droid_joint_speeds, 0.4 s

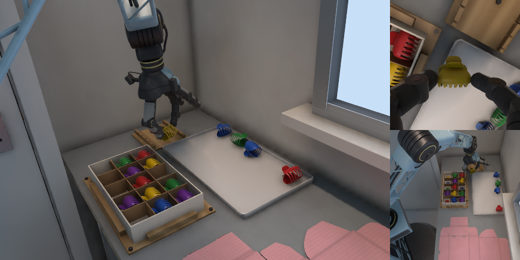R joints 13 40 32 100 -34 43 41, 762 116 103, 12 -2 -99, 99 -8 12, 43, tips 0 -35 176, 30 120 161, 0 32 178, -30 121 161. Torso joints 458. Base. Camera 47 -392 527, 77 45 -46, 47 -88 -8

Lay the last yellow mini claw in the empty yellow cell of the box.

[0.30, -0.12, 0.55, 0.58, -0.24, -0.17, -1.12, 0.73, 0.000, 0.000, 0.000, 0.000, -0.004, 0.001, 0.000, 0.000, 0.000, 0.000, 0.000, 0.000, 0.002, 0.000, 0.000, 0.000]
